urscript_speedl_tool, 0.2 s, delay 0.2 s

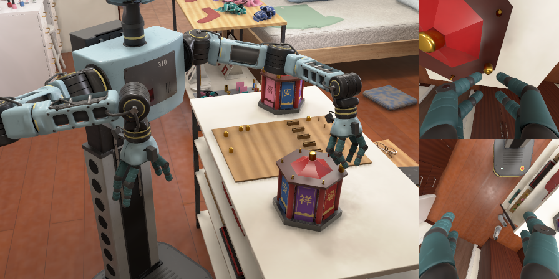R -166 665 902, 0 100 0, 68 0 74, 112, tips 19 -66 131, 19 66 131, -19 66 131, -19 -66 131. L 388 763 1145, 10 97 -24, 93 0 38, 23, tips 19 19 132, 19 -19 131, -19 -19 131, -19 19 131. Base. Camera 979, -1 51 86, 100 1 0

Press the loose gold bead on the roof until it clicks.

speedl(in_tool([0.000, 0.000, 0.000, 0.00, 0.00, 0.00]), a=5) # right
rq_move(0) # right
set_thumb([0.000, 0.000, 0.000]) # right
set_index([0.000, 0.000, 0.000]) # right
set_middle([0.000, 0.000, 0.000]) # right
set_ring([0.000, 0.000, 0.000]) # right
speedl(in_tool([-0.003, -0.002, 0.006, -0.03, 0.18, 0.00]), a=5) # left
rq_move(238) # left
set_thumb([0.000, -0.020, 0.000]) # left
set_index([0.000, 0.021, -0.002]) # left
set_middle([0.000, 0.016, 0.000]) # left
set_ring([0.000, -0.016, 0.000]) # left
set_base([0.000, 0.000, 0.00])
